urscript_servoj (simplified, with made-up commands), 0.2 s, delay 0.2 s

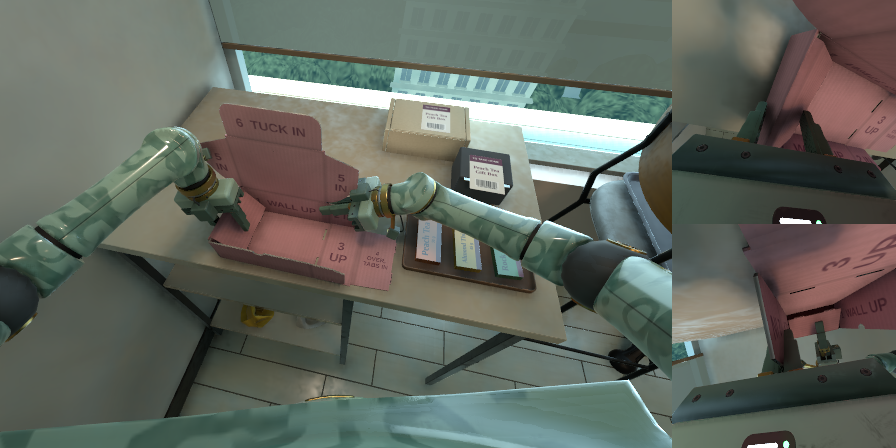R joints 47 27 -68 72 -72 37 -85, 524 -13 57, 26 87 -42, -96 29 1, 3. L joints 50 31 -53 81 95 -107 63, 497 193 49, -2 -18 -98, -13 -98 18, 48. Torso joints 417. Base. Camera 113 -5 583, 57 -4 -82, -7 -100 0
right: servoj([0.8193, 0.4734, -1.1860, 1.2597, -1.2582, 0.6408, -1.4886])
right: rq_move(249)
left: servoj([0.8684, 0.5462, -0.9260, 1.4198, 1.6633, -1.8612, 1.1012])
left: rq_move(145)
set_torso([0.417])
set_base([0.000, 0.000, 0.0000])

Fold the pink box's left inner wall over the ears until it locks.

right: servoj([0.8233, 0.4691, -1.1902, 1.2562, -1.2605, 0.6457, -1.4901])
right: rq_move(255)
left: servoj([0.9076, 0.4650, -1.0130, 1.3518, 1.5392, -1.9048, 1.0707])
left: rq_move(185)
set_base([0.000, 0.000, -0.0001])
